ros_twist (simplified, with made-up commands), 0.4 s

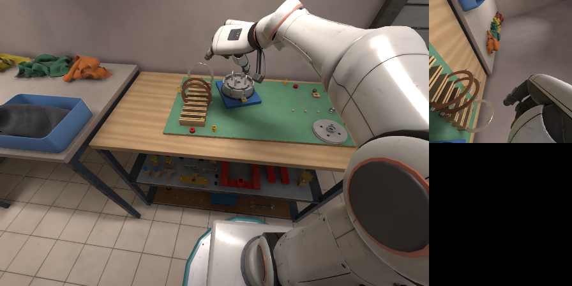R 661 176 989, 65 0 -76, 22 96 19, 100, tips 22 -16 175, 22 148 176, 9 62 105, -14 57 93, -30 55 84. Base. Head 5 52. Camera 16 164 1313, 62 6 -78, 9 -100 0

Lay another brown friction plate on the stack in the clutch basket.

twist: {linear: {x: -0.020, y: 0.058, z: -0.019}, angular: {x: -0.10, y: -0.08, z: 0.08}}
gripper: {position: 0.099}
thumb: {thumb_x: 0.000, thumb_y: 0.000, thumb_z: 0.000}
index: {index_x: 0.000, index_y: 0.000, index_z: 0.000}
middle: {middle_x: 0.000, middle_y: 0.000, middle_z: 0.000}
ring: {ring_x: 0.000, ring_y: 0.000, ring_z: 0.000}
little: {little_x: 0.000, little_y: 0.000, little_z: 0.000}
cmd_vel: {linear: {x: 0.000, y: 0.000}, angular: {z: 0.000}}
head: {pan: 0.00, tilt: 0.00}
